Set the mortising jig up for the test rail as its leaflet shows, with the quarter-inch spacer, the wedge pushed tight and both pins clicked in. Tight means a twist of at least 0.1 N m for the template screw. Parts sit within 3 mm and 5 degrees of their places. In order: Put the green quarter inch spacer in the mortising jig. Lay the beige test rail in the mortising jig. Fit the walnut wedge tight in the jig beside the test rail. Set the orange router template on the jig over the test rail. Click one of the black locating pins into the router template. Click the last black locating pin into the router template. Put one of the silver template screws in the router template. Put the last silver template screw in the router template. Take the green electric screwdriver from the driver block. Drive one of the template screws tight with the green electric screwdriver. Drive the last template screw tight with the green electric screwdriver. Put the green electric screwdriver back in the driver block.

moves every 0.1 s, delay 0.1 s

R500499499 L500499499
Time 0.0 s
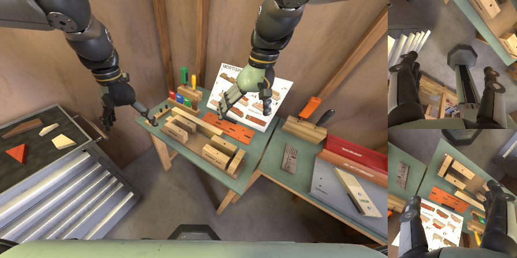C548 R540566332499600500400499500126t500425645i523574647m500574647r477574647e595485279 L448574326500600500600500501126t500576645i523426647m500426647r477426647e395490274

Li500498499r500498499
Li500490495r500490495
Li500486493r500486493
Li500480489r500480489
Li500484491r500484491
Li500487491r500487491
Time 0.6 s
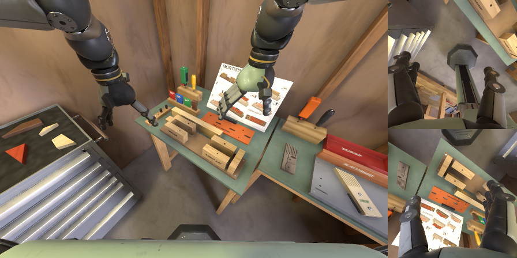C548 R540566332499600500400499500126t500425645i523574647m500574647r477574647e595485279 L448574326500600500600500501126t500576645i523413640m500426647r477413640e395490274

Li500491492r500491492
hold
hold
R501497498 L501497498
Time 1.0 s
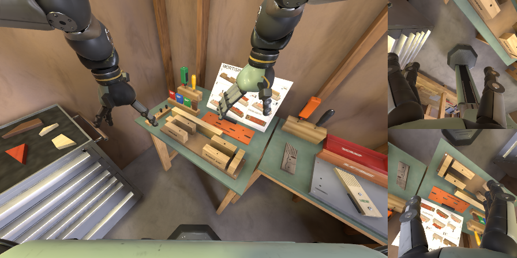C548 R540566332499600500400499500126t500425645i523574647m500574647r477574647e595485279 L448574326500600500600500501126t500576645i523400631m500426647r477400631e395490274

R501491498e499492501 L501490498i500499500r500499500e501491502
R500482499e499483502 L500482499e501483502
R500476499e498478501 L500476499e501478501
R500474498e498478500 L500475499e502478500
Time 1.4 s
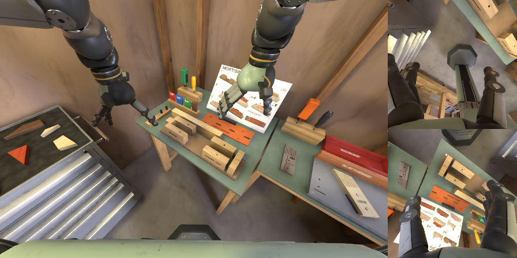C548 R540565332499600500400499500126t500425645i523574647m500574647r477574647e595485278 L449574326500600500600500501126t500576645i523397628m500426647r477397628e395490274

R500476499e498479501 L500476499e502478501
R500479499e499480502 L500479498e501480502
R500480499e499480502 L501479499e501480502
R500482499e500481502 L501482499e501481503
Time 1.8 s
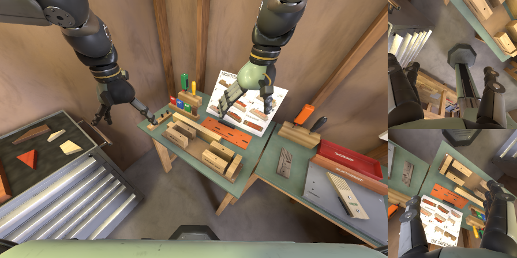C548 R540564332499600500400499500126t500425645i523574647m500574647r477574647e595484278 L448573326500600500600500501126t500576645i523397629m500426647r477397629e395490274

R501488498e501485503 L500488499e500485504
R501496498
hold
hold
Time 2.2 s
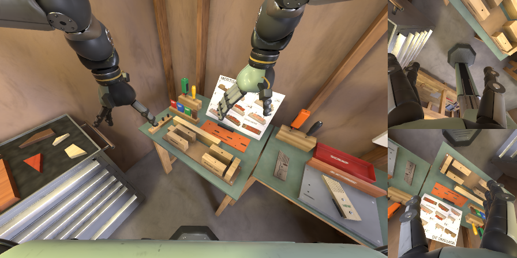C548 R540566332499600500400499500126t500425645i523574647m500574647r477574647e595485279 L448575326500600500600500501126t500576645i523398629m500426647r477398629e395491274

R500498499
L501499498
B502501498
B509504492
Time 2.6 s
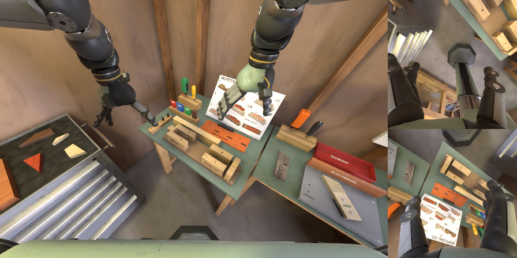C548 R540566332499600500400499500126t500425645i523574647m500574647r477574647e595485279 L449574326500600500600500501126t500576645i523398629m500426647r477398629e395490274

B519510482
B529515472
B539518464
B546521457
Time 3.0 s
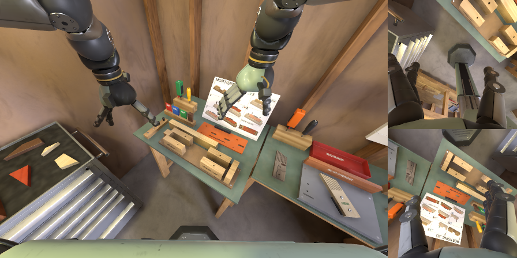C547 R540566333499600500400499500126t500425645i523574647m500574647r477574647e594485281 L448574327499600500600501501126t500576645i523398629m500426647r477398629e395491276

B550523454
B551523452
B551523452
B546521456
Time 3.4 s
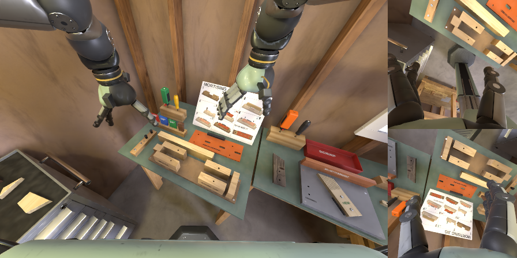C548 R540566332499600500400499500126t500425645i523574647m500574647r477574647e595485279 L449575326500600499600500501126t500576645i523398629m500426647r477398629e396491274

B541519461
B535516467
B525512476
B514507486
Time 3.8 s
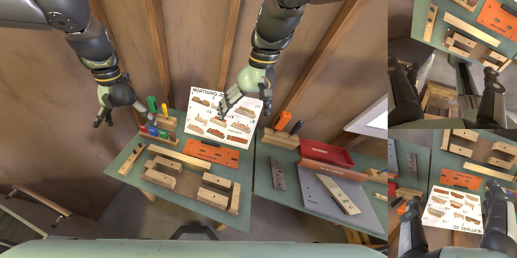C548 R540566332499600500400499500126t500425645i523574647m500574647r477574647e596485278 L449575325500600499600500501126t500576645i523398629m500426647r477398629e395490273

hold
hold
hold
hold
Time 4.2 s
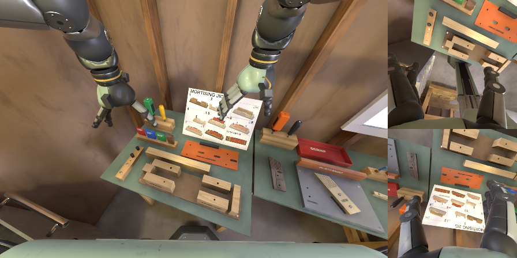C548 R540565331499600500400499500126t500425645i523574647m500574647r477574647e596485278 L449574325500600500600500501126t500576645i523398629m500426647r477398629e395490274

hold
hold
hold
hold
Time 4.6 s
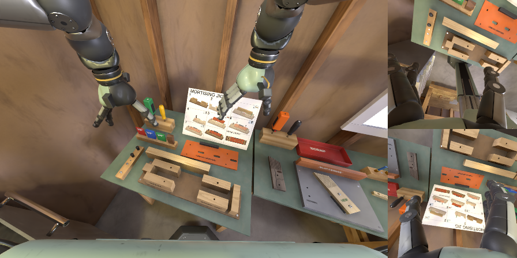C548 R540566332499600500400499500126t500425645i523574647m500574647r477574647e595485278 L449575326500600499600500501126t500576645i523398629m500426647r477398629e395490274

hold
hold
R508505499500493500500t500502500i500498500m500498500r500498500 L501504504500497500500t500497500m500503500
R515510499500487500500t500506500i500494500m500494500r500494500 L501510509500494501500t500494500m500506500
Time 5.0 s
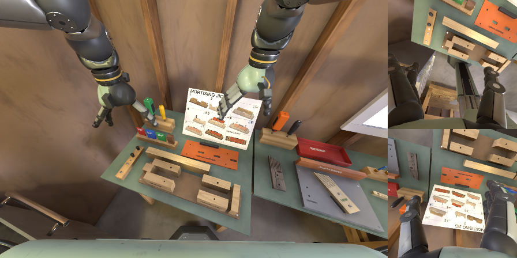C548 R540566332499600500400499500126t500425645i523574647m500574647r477574647e595485279 L449574326500600500600500501126t500576645i523398629m500426647r477398629e395491274

R520513499500484500500t500509500i500491500m500491500r500491500 L501512510500493501500t500491500m500509500
R522513498500482500500t500511500i500489500m500489500r500489500 L502511510500492500500t500490500m500510500
R522513496500481500500t500510500i500489500m500489500r500489500 L501511510500491500500t500490500m500511500
R521513496500481500500t500508500i500489500m500489500r500489500 L501512511500491501500t500492500m500511500
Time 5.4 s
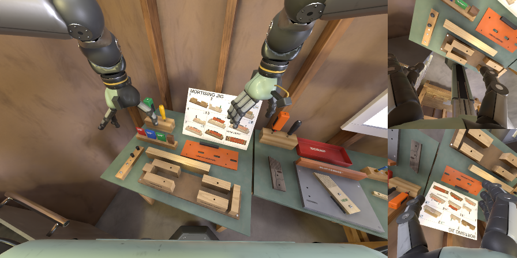C548 R549572332499600500403499474110t500435646i523563647m500563647r477563647e601487277 L449580331499600499599501513111t500566645i523398629m500437647r477398629e397492278

R521513497500482500500t500506499i500489499m500489499r500489499 L501513512500491501500t500493500m500511500
R521513498500482500500t500506499i500489499m500489499r500489499e515512501 L501514513500491501500t500494500m500511500
R521513498500482499500t500506500i500489500m500489500r500489500e515512501 L501514513501491501500t500494499m500511500
R521514498500482499500t500508499i500489500m500489500r500489500e512509499 L501513513501490501500t500493499m500511500
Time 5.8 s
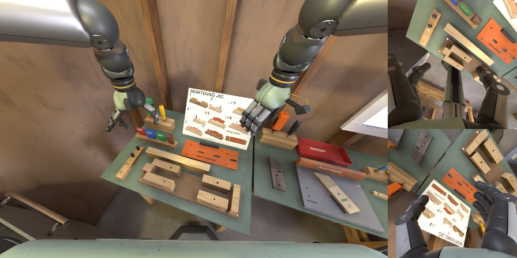C548 R558578331499600500415499448090t500442645i523550646m500550646r477550646e608491276 L449586337498600498596503526090t500558646i523398629m500450647r477398629e400495285

R520513497500482500500t500509499i500489500m500489500r500489500e511507497 L501513513500490501500t500492499m500511500
R520513497500482500500t500510500i500488500m500488500r500488500 L501513513500491501500t500492500m500512500
R520513497500482500500t500510500i500489500m500489500r500489500e513512499 L501513512500491500500t500491500m500512500
R520514497500482500500t500510500i500495500m500495500r500495500e515517501 L501513512500491500500t500491500m500506500
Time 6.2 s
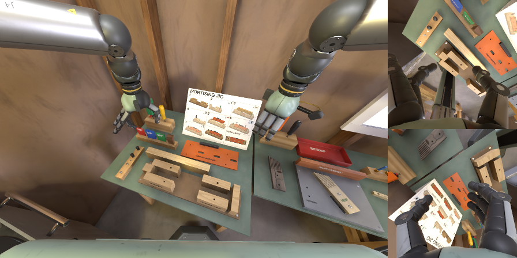C548 R567584331499600500432499427068t500451645i523537646m500537646r477537646e614495274 L450592343496600498592504540069t500550645i523398629m500463647r477398629e403498291

R520514497500481499500t500510500i500496500m500496500r500496500e514515500 L501514513500491501500t500491500m500505500
R519514498500482499500t500510500e510510498 L501514513500491501500t500491500m500504500
R518514498500483500500t500501500i500499500m500499500r500499500e509508497 L500515512500490501500t500490500
R516513497500484500500t500507499i500495499m500495499r500495499 L500515511500490501500t500489500
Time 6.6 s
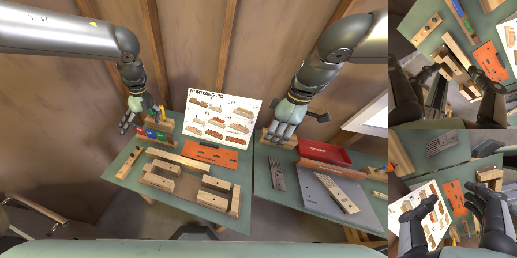C548 R576591330500600499455499411053t500462645i523532647m500532647r477532647e620501273 L450598349496600496585505553053t500540645i523398629m500469647r477398629e406502296

R511510498500488500500t500501500i500499500m500499500r500499500 L500515511501491500500t500494499i500501501m500511497r500501501
R506507498500492500500t500505500e505508503 L500515512501491500500t500499500i500500499m500501500r500500499
R501503499t500506499i500498500m500498500r500498500e503506504 L500515512500491501500t500498500m500499500
Rt500515497i500493499m500493499r500493499 L500516511499491501500t500497500
